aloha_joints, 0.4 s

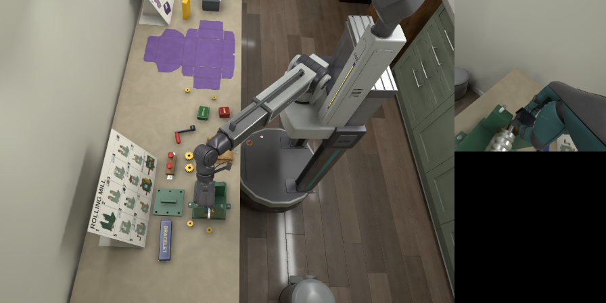R joints -44 96 175 28 -70 -46, 499 573 190, -3 1 -100, 4 100 1, 22, tips 15 25 122, 23 62 123, 6 62 123, -8 28 64, -17 31 56. Torso joints 704. Base. Camera 512 961 1370, -7 -47 -88, -100 3 6
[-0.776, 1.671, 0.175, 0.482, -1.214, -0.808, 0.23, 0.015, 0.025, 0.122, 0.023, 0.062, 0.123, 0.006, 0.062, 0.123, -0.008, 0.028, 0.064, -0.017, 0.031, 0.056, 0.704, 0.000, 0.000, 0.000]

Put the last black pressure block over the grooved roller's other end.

[-0.777, 1.640, 0.173, 0.486, -1.186, -0.823, 0.08, 0.016, 0.048, 0.115, 0.022, 0.052, 0.120, 0.005, 0.051, 0.118, -0.008, 0.028, 0.063, -0.017, 0.031, 0.056, 0.704, 0.000, 0.000, 0.000]
